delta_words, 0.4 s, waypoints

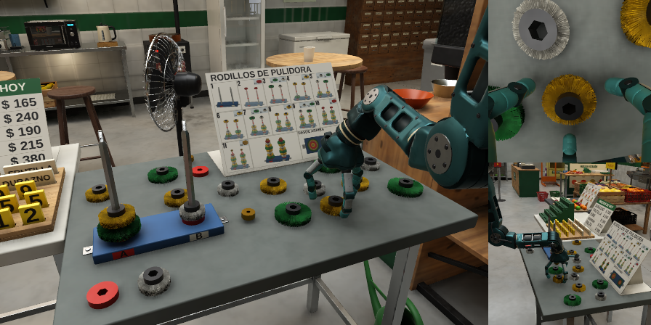R 208 425 697, 0 100 0, 90 0 -43, 92, tips 0 -54 152, 47 27 152, -48 27 153. Base. Camera 452, -1 42 91, 100 2 0

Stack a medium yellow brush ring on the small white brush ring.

R left 1 down 11 away 1 tipaway 0 close 34t500518500i484490500m516490500 B500500500
